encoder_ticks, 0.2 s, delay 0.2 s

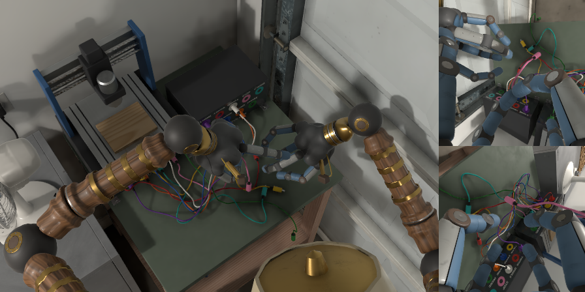R joints 42 42 -55 104 80 -91 0, 679 -56 1023, 3 74 -67, 73 45 52, 62, tips 0 -41 179, 41 0 179, 0 41 179, -41 0 179. L joints 45 74 -74 120 77 -81 55, 656 41 1120, 26 -45 -86, -91 17 -37, 0, tips 0 14 163, 123 0 175, 0 -2 163, -116 0 177. Torso joints 354. Base. Camera 4 114 2301, 50 -2 -87, -9 -100 -3
2524,2529,1418,3226,2955,1008,2050,62,0,-41,179,41,0,179,0,41,179,-41,0,179,2562,2885,1206,3413,2925,1127,2677,0,0,14,163,123,0,175,0,-2,163,-116,0,177,354,0,0,2048

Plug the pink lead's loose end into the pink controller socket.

2524,2529,1418,3227,2955,1008,2050,62,0,-40,179,41,0,179,0,41,179,-40,0,179,2562,2885,1206,3413,2925,1127,2677,0,0,7,157,129,0,170,0,9,154,-116,0,177,354,0,0,2048
